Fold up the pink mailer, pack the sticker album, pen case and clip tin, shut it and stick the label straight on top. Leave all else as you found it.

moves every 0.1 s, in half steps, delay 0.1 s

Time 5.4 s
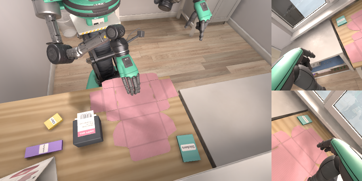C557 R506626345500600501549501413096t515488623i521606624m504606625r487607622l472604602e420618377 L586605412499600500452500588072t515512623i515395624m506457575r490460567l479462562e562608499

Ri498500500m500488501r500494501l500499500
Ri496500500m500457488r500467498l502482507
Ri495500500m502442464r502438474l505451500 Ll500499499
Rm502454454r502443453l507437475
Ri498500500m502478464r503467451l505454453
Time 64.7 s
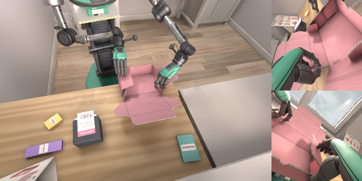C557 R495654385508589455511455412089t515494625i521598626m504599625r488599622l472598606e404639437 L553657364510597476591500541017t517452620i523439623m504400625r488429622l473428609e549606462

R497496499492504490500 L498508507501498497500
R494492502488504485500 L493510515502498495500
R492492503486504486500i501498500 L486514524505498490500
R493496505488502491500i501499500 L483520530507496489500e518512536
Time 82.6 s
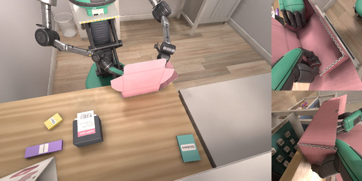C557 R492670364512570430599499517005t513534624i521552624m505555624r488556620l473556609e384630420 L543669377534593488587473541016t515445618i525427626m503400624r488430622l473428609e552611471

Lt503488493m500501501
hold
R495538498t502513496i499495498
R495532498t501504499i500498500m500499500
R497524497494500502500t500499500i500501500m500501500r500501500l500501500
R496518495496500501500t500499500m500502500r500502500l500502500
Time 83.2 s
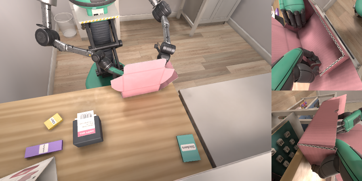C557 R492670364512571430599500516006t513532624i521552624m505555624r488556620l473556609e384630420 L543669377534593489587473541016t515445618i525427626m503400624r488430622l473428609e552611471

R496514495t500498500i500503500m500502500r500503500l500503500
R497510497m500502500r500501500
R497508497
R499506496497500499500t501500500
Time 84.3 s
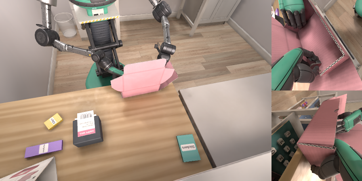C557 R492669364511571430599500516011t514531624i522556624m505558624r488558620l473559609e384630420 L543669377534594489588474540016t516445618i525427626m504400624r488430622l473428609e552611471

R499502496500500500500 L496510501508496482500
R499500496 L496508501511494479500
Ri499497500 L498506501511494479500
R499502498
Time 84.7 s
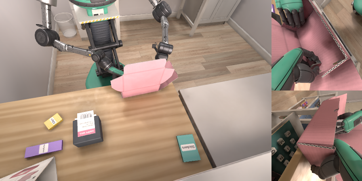C557 R491669364511571430599500516011t514531624i522556624m505558624r488558620l473559609e384630420 L543668376542590493584464541017t516446618i525427626m503401623r488430622l473428609e551610469

Ri499497499 Lm500498501
hold
Lm500497500
Rt501501500i500501501m499499501r499500501l500498500
Ri500502501m499497501r499498501l500496500
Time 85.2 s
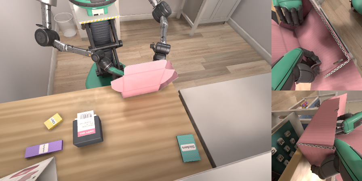C557 R491669363511571430599500516011t514531624i521555624m505558624r488558620l473559609e383630420 L543667376545589494582461542017t516446618i525426626m503402623r488430622l473428609e551610468

R499504498i500502501r500497501l500495500
R500510500497500499500t501503500i500499500m500500499r500494500l500497500
R498514501t501509498i500496499m501500499r500499500l500499500
R498518501496500500500t502514496i500493497m501499498r500498499l500499500
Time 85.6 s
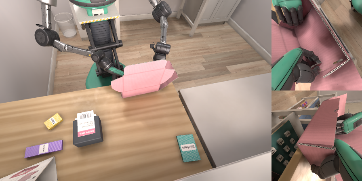C557 R492669364512570430599500517010t514532624i521557625m504556625r487556622l472555609e383630421 L543667377545589495582461542017t516446618i525426626m503401623r488430622l473428609e551610468

R497524499494500500500t502514495i499493497m500498499r501497499
R498528501t502513496i499495498r501497499
R498530501496500500500l501498499
hold
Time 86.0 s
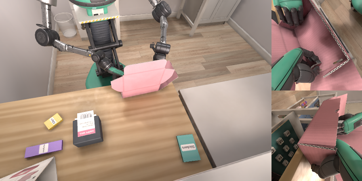C557 R492670364512570429599500517006t514534624i520554624m504556624r488556622l472556610e384630421 L543667377545589495582461542017t516446618i525426626m503401623r488430622l473428609e551610468

hold
R497528499498500501500r500498499 L501504502501500497500t502490495i500505500
R497526499501500502500l501499500 L501498502500500500500t501497498i500502500m500499500
R497524499 L500494500t500501500i500499500r500499500
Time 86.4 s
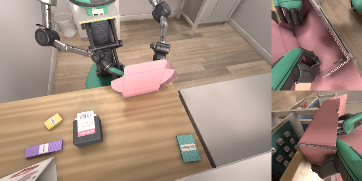C557 R492670364512571430599500517006t513534624i520553624m504556624r488556622l472555609e384629420 L543667377546589494582461542018t516446618i525426627m503401623r488430622l473428609e552610469

R497524499500502500500 L499492498500500500500m500499500r500498500l500498500
L501484502492502503500t500502500i500498500m500498500r500497500l500497500
L505478507481504507500t500502500i500497500m500497500r500497500l500496500
L509470512474504512500t499510502i500494499m500495500r500494500l500494500
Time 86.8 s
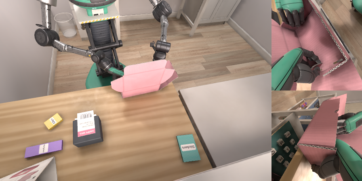C557 R492670364513571431599499517006t513534624i520553624m504556624r487556622l472555610e384630420 L543664378544589490583464543022t516448619i525424627m503399623r488427622l473426609e554610473

R497524499 L511466513469504514500t499522504i498496499m501498501
L510464516467504514500t499529505i497499499m501502502
L510464516469504515500t500525504i497501500m501505502
L514456516473506519500t500516502i498502500m500506501
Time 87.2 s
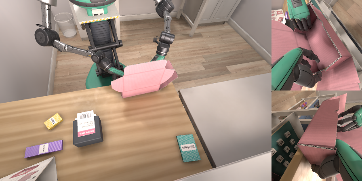C557 R492670364512571430599499517006t513534624i520553624m504556624r487556622l472556610e384630420 L544656380534588468587483547048t515472623i523420626m504397625r488422622l473420609e560610488

L518450515480504520500t500508500m500505500l499499500
L522452513501502521500m500505500
L525460510521500522500t500502500m500505500
L540468509526500525500m500505500
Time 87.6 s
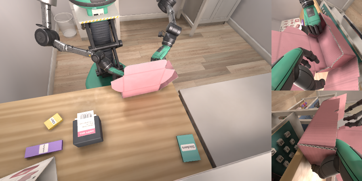C557 R492670364512571430599499517006t513534624i520553624m504556624r487556622l472556610e384630420 L547646384521590461589499546055t515483624i522422626m504404625r488422622l472420609e563606492

L554478514525498527500m500505500
L574488522520496531500m500504500
L589496527512494534500m500504500
L598500528511492534500m500504500
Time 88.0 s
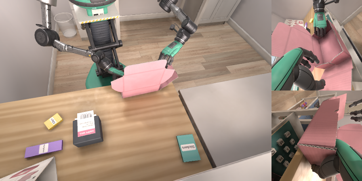C557 R492670364512571430599499517006t513534624i520553624m504556624r487556622l472556610e384630420 L559642388501597476587511548053t515484624i522422626m504410625r488422622l472420609e563604488

L596502529510494533500m500505500
L588502525509494531500m500505500
L574504522507494525500m500505500
L545504511506496515500m500505500
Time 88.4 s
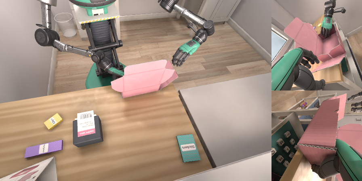C557 R492670364512571430599499517006t513534624i520553624m504556624r487556622l472556610e384630420 L578641395479596481580528553050t515484625i522422626m504415625r488422622l472420609e563600480

L516504503m500505500
Lm500504500
Lm500503500
hold
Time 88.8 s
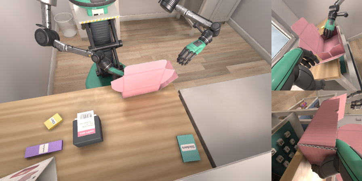C557 R492670364512571430599499517006t513534624i520553624m504556624r487556622l472556610e384630420 L581642396475595482578531555048t515484625i522422626m504421625r488422622l472420609e563599478

hold
L502504495
hold
L502504495
hold
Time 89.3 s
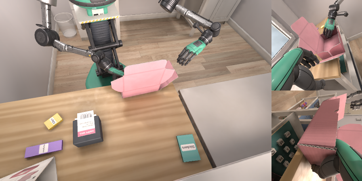C557 R492670364512571430599499517006t513534624i520553624m504556624r487556622l472556610e384630420 L581642396476595482578530555047t515484625i522422626m504422625r488422622l472420609e563599478

L500502496
hold
L499516496
L495546498
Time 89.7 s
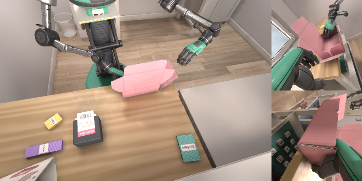C557 R492670364512571430599499517006t513534624i520553624m504556624r487556622l472556610e384630420 L581643396476595482578530555047t515484625i522422626m504422625r488422622l472420609e562600478

L485562495
L470550488503500497500e495518508
L453520481504504494500
L439486478505510492500
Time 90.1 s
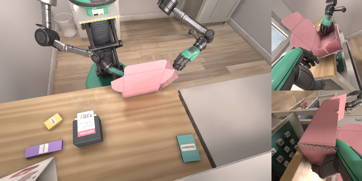C557 R492670364512571430599499517006t513534624i520553624m504556624r487556622l472556610e383629420 L575651394477596484579528554045t515484625i521424626m504423625r488422622l472420609e561603479

L427472476507514491500i500498500
L419478470509518490500i500497500
L418484468509520488500m501498501
L417486466508522486500
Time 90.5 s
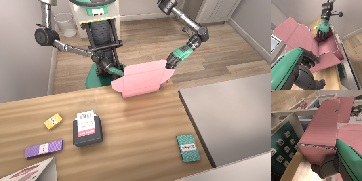C557 R492670364512571430599499517006t513534624i520553624m504556624r487556622l472556610e384630420 L560645389482598490586521546047t515484625i521422625m503422625r488422622l472420609e560604478

L418498468509522484500
L422512467510518481500i500501500
L435534473509512479500
L457556482506506483500e485506482
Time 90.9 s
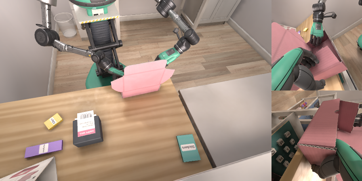C557 R492670364512571430599499517006t513534624i520553624m504556624r487556622l472556610e384630420 L544647383494600498593506535046t515484625i521424625m504422625r488422622l472420609e556604470

L479558491504502488500e490508491
L496536495i500498500
L501514497501500497500m500501500
hold
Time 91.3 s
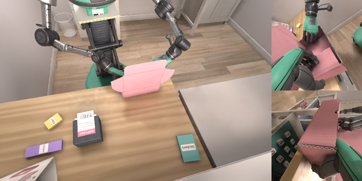C557 R492670364512571430599499517006t513534624i520553624m504556624r487556622l472556610e384629420 L541654383500600500594500534047t515484625i521422625m504422625r488422622l472420609e555605469

hold
L503506497501500502500t500499500r500501500l500501500
L503510486495500508500t500495500i500505500m500505500r500505500l500505500
L506514475487500516500
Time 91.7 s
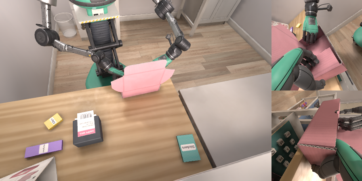C557 R492670364512571430599499517006t513534624i520553624m504556624r487556622l472556610e384629420 L541655382498600498594503534045t515483625i521422625m504423625r488423622l472421609e554606468

L507516472485500516500t500495500i500505500m500505500r500505500l500505500
L507514472486500514500t500496500i500505500m500504500r500505500l500505500
L507512478489500510500t500496500i500505500m500504500r500505500l500505500
L508514486491500505500t500496500i500505500m500504501r500505500l500505500
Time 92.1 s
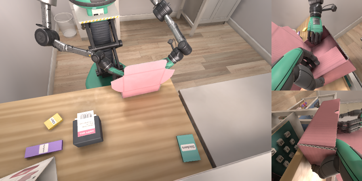C557 R492670364512571430599499517006t513534624i520553624m504556624r487556622l472556610e384629420 L541657377488599488593516533034t515478625i521428625m504429625r488430622l472428609e552607466

L507520491497500499500t500500499i500505500m500504501r500505500l500505500
L508526493502500493500t500501500i500505500m500505500r500505500l500505500
L509530495504498488500t500492498i500503499m500501499r500503500l500503500
L509536495506498483500
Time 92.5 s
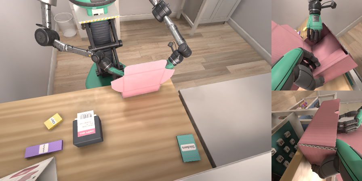C557 R492670364512571430599499517006t513534624i520553624m504556624r487556622l472556610e384629420 L542661376491599488594512532028t515476624i521434625m505432625r488436622l472433609e550608465

L507540495506498481500
L509540495506498483500i500502500m500501500r500502499l500501500
L510538498504498488500t500496500l499502500
L513532500498498494500i499504500
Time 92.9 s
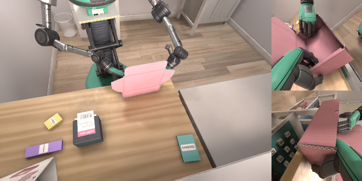C557 R492670364512571430599499517006t513534624i520553624m504556624r487556622l472556610e384629420 L543667375502599490594501533022t515470623i521433625m505432625r488435621l473434609e549608464

L514530503487498494500t501494499i499505499m500502500
L516526503479496489500t501493498i499507498m500503499r500502500
L515522505472496487500t501491498i500506499r500501500l500501500
L514520508467498486500t501490497i500507498
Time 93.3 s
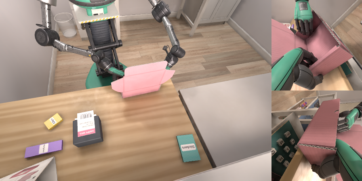C557 R492670364512571430599499516006t513534624i520554624m504556624r487556622l472556610e384630420 L544668375508596474594501533021t515469623i521433625m505432625r488434622l472435609e552612473

L511520507467498485500t501490497i500508498m500504499e519516568
L511518507467498485500t501490497i500510498r500503499
L511516507467498486500t502490497i500511498m500506499
L510516505472498487500t502489497i500512498
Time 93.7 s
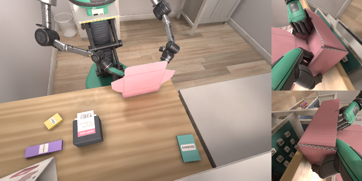C557 R492670364512571430599499517006t513534624i520553624m504556624r487556622l472556610e384630420 L544669376517586451594501533021t514467623i521431625m505431625r488434621l473436609e555615486

L511514502482498492500t503488496i499513497m500507498
Lt503486496i499514497
Lt503486495
Lt503485495i500515496m500507497
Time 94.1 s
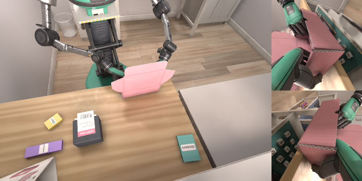C557 R492670364512571430599499517006t513534624i520553624m504556624r487556622l472556610e384630420 L544669376519581444594501534020t514467623i521431625m504432625r488435621l473436609e555617490

L513512500504500499500t503484494i500516496m500508497
L515512499511502507500t504483494
L518510498519504517500t504482494i499517496r500502500
L518510498523506523500t504481493m500509497
L518510498526506525500t504481493i499519495
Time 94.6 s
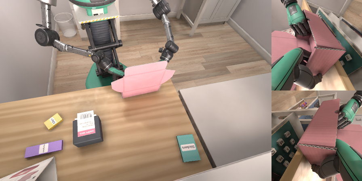C557 R492670364512571430599499517006t513534624i520553624m504556624r487556622l472556610e384630420 L544669376510586450595507531019t515465622i521431625m504432625r487434621l473436609e554616484

L520510497526506525500
L518510498525506523500t505480492i500520494m500511496r501505499
L518510498521502518500t505480492l500502500
L516512496519500510500t505479491i500521493
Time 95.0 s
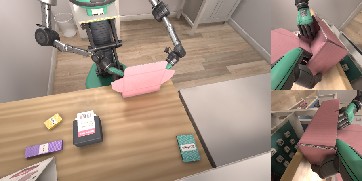C557 R492670364512571430599499517006t513534624i520553624m504556624r487556622l472556610e384630420 L544669376492593465594518527018t515464622i521431626m504432625r488433622l473435609e551613473

L512514498510496492500
L506516500500490477500t505477490i499522492m501512495
L504516500495488470500
L504518500493488470500t504475488i499522492l499501500
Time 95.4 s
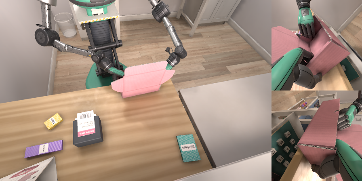C557 R492670364512571430599499517006t513534624i520553624m504556624r487556622l472556610e384630420 L544669376501594467595510530018t515465622i521432625m504432625r488433622l473436609e553613476

L508518499497492480500t505473487
hold
Lt505472486r500504499l500499500
Lt505470486i500519494m500509498r500504499l501503499
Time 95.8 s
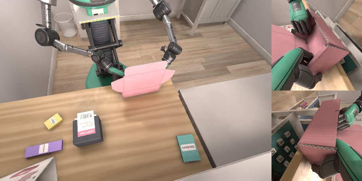C557 R492670364512571430599499517006t513534624i520553624m504556624r487556622l472556610e384629420 L545669376512592464594501533011t515463622i520437623m504437623r488436621l472437609e554613479

hold
Lt505472486i500516495m500508499r500504499l500502500
Lt505472486i499517494m500509498r500505499
Li498518493m500509497
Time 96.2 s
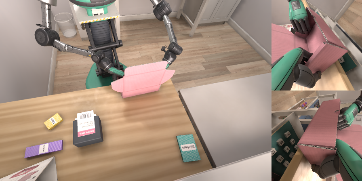C557 R492670364512571430599499517006t513534624i520553624m504556624r487556622l472556610e384629420 L545669376513592464594500533004t515460621i522442624m504440623r488439621l472438609e554613479

L500508500492498496500t505471485l500502500
L499502503483498494500
L498500501476500492500e512504545
L498498501473500491500t507470484r500505498l501503499
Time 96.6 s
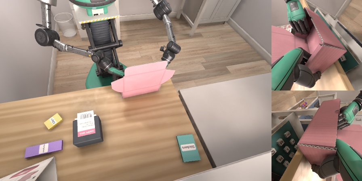C557 R492670364512571430599499517006t513534624i520553624m504556624r487556622l472556610e384630420 L545669376516588455594500533004t514460622i519442624m503440624r488439621l472439609e556614485

L499500503473498491500
L498502501476498492500
L500504500483500495500l500501500
hold
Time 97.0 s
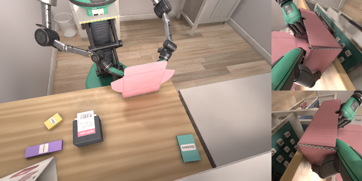C557 R492670364513571430599499517006t513534624i520553624m504556624r487556622l472556610e383630420 L545669377521578442594500534004t514460622i519442623m504441624r487440621l473440609e557616492

hold
L499508498493498498500
L499516498486498497500t506476488i502513495m501506497r501504499l499502500
L500520500485500495500t505481492i502510497m501505498r501503499
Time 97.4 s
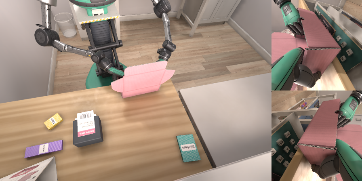C557 R492670364512571430599499517006t513534624i520553624m504556624r487556622l472556610e384630420 L545669376523575438594500534004t514460622i519443623m504441624r487440621l472439609e556617493

L500524500487500494500t505485494i501508497m501504498r500502500
L500530500490500495500t504487496i500506498m500503499l500501500
L499534503490500497500t504489496i500505498m500502499
L501534502t503488496i500505499l501501500
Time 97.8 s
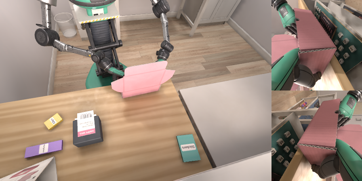C557 R492670364512571430599499517006t513534624i520553624m504556624r487556622l472556610e384630420 L545670376525569432594500534005t514462622i521443623m504441624r487440621l471440610e555618496

Lt503489496i499504499m500501500
hold
Lt503490497
Lt503491497i500504499
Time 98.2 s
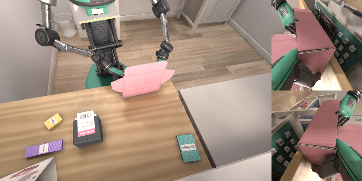C557 R492670364512571430599499517006t513534624i520553624m504556624r487556622l472556610e384630420 L545670376525569432594500535005t513462622i520442624m504440624r487440621l472440610e555618496

hold
Lt503490497i500505499m500502499l501503499
R497522499t503514495 L500528500t503489497
R499510498t503515495i500495498m500498499 L502514499497500499500
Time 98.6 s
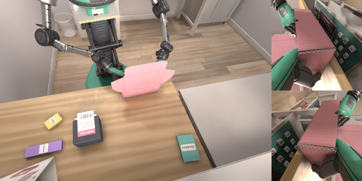C557 R492670364512571430599499517006t513534624i520554624m504556624r487556622l472556610e384630420 L545670376525569432594500535005t513462622i521442624m504440624r487440621l472441609e555618496

R502500495500500500500 L504502494500500500500i500505498m500502499
R507498478499502498500 L507500474t504488496i500506498m500503499
R511498460 L511502455496502500500t503488496
R510500452499504498500t503515495l500498499 L512502446496504500500
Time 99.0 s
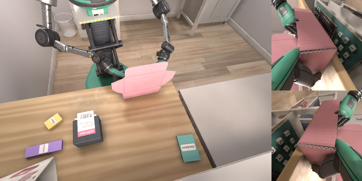C557 R493670359511571430599500516006t513534624i520554624m504556624r487556622l473556610e386629418 L546670372525570433594500534005t514462623i521442624m504441624r487440621l472441609e554619491

R510500452 L512502446
R511498453499504498500 L512502446498502501500
R510498458 L512502453498502501500
R506500475 L509502471498502501500
